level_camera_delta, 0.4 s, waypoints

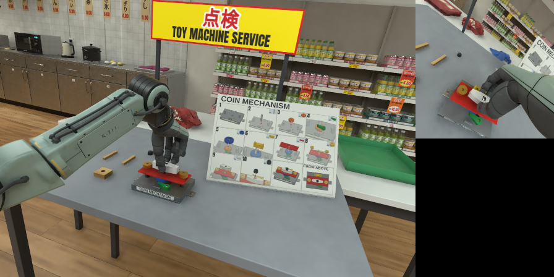R -89 340 651, 0 100 0, 37 0 93, 19, tips 20 38 149, 31 75 150, 8 77 150, -13 51 67. Base. Camera 419, 4 35 93, 99 -10 0

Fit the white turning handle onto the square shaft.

R499510500500500500485t502512497i499493497m500494498r500500500 B500500500
